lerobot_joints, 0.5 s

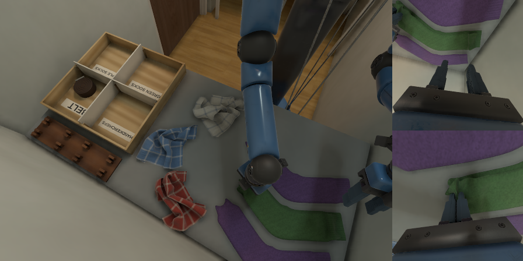R joints -23 21 61 0 -81 57, 521 -33 16, 1 0 -100, 56 83 1, 7. L joints -3 4 118 -2 -100 4, 512 201 214, 37 1 -93, -3 100 0, 42. Torso joints 741. Base. Camera 660 -139 731, -33 -17 -93, -36 93 -4
{"right_j1.pos": -22.5, "right_j2.pos": 21.3, "right_j3.pos": 60.6, "right_j4.pos": 0.0, "right_j5.pos": -81.5, "right_j6.pos": 56.9, "right_grip.pos": 7, "left_j1.pos": -2.9, "left_j2.pos": 3.7, "left_j3.pos": 118.1, "left_j4.pos": -1.8, "left_j5.pos": -99.9, "left_j6.pos": 4.1, "left_grip.pos": 45, "t1.pos": 740.9, "forward.pos": 0.0, "left.pos": 0.0, "turn_left.pos": 0.0}

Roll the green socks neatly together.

{"right_j1.pos": -22.5, "right_j2.pos": 19.8, "right_j3.pos": 70.3, "right_j4.pos": -0.1, "right_j5.pos": -89.9, "right_j6.pos": 56.9, "right_grip.pos": 6, "left_j1.pos": -2.9, "left_j2.pos": 4.2, "left_j3.pos": 118.7, "left_j4.pos": -1.8, "left_j5.pos": -101.0, "left_j6.pos": 4.1, "left_grip.pos": 45, "t1.pos": 698.7, "forward.pos": 0.1, "left.pos": 0.0, "turn_left.pos": 0.0}
